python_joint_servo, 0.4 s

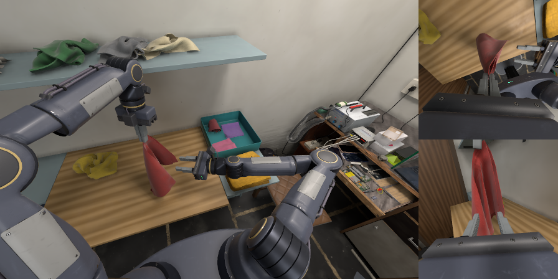R joints 59 73 70 130 10 -8 74, 432 -8 1029, 45 88 -17, 89 -45 0, 41. L joints -16 34 16 67 -26 101 3, 474 98 1176, -15 9 -99, -49 -87 0, 2. Torso joints 558. Base. Camera 50 -23 1571, 65 -19 -73, -28 -96 0
right.servo_j([1.027, 1.268, 1.219, 2.276, 0.177, -0.131, 1.300])
right.gripper.move(0.041)
left.servo_j([-0.286, 0.592, 0.278, 1.166, -0.448, 1.760, 0.057])
left.gripper.move(0.002)
torso.move(0.558)
base.move(0.000, 0.000, 0.000)

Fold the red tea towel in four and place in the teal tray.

right.servo_j([1.020, 1.264, 1.216, 2.298, 0.181, -0.187, 1.303])
left.servo_j([-0.279, 0.559, 0.258, 1.196, -0.409, 1.716, 0.180])
